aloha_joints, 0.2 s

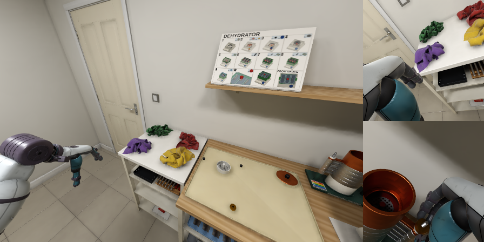R joints 72 60 -37 43 71 -61 -19, 758 -841 221, 2 -1 -100, 99 -17 3, 29, tips 20 33 153, 34 83 155, 9 83 155. L joints -9 46 43 131 53 -91 15, 418 551 212, 0 0 -100, -98 -18 0, 119, tips 21 14 152, 30 -130 154, 6 -130 154. Torso joints 555. Base. Camera 135 22 684, 86 22 -47, 25 -97 0
[-0.162, 0.802, 0.749, 2.291, 0.924, -1.591, 0.257, 1.00, 0.021, 0.014, 0.152, 0.030, -0.130, 0.154, 0.006, -0.130, 0.154, 1.261, 1.055, -0.648, 0.746, 1.244, -1.071, -0.328, 0.25, 0.020, 0.033, 0.153, 0.034, 0.083, 0.155, 0.009, 0.083, 0.155, 0.555, 0.000, 0.000, 0.000]

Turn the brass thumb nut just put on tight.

[-0.163, 0.801, 0.751, 2.293, 0.925, -1.592, 0.256, 1.00, 0.021, 0.014, 0.152, 0.030, -0.130, 0.154, 0.006, -0.130, 0.154, 1.319, 1.012, -0.616, 0.613, 1.327, -1.125, -0.596, 0.18, 0.021, 0.037, 0.154, 0.034, 0.078, 0.155, 0.009, 0.077, 0.155, 0.555, 0.000, 0.000, 0.000]
